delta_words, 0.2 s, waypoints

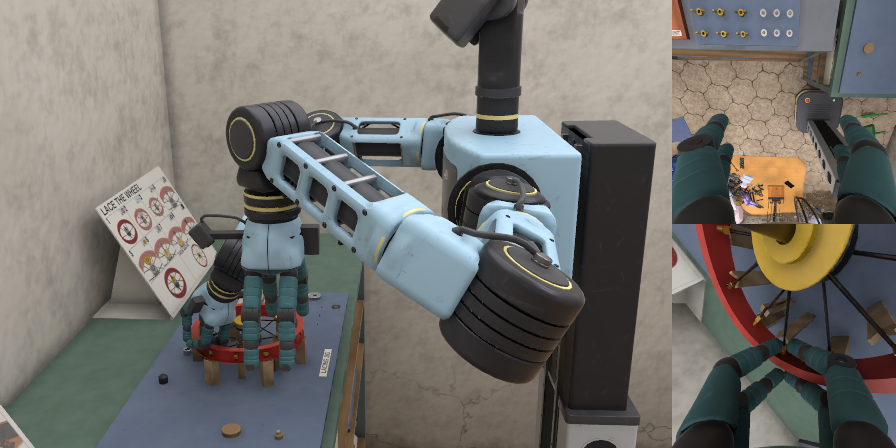R -271 595 1207, -44 84 33, 51 53 -67, 2, tips 19 -9 130, 19 10 130, -19 7 130, -19 -7 130. L -71 350 725, 0 100 0, 8 0 100, 112, tips 19 66 131, 19 -66 131, -19 -66 131, -19 66 131. Base. Camera 683, -1 30 95, 100 2 0

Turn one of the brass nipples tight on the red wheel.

R right 0 tipaway 0 open 2t500500500i500500500m500500500r500500500 L right 0 tipaway 0 B500500501
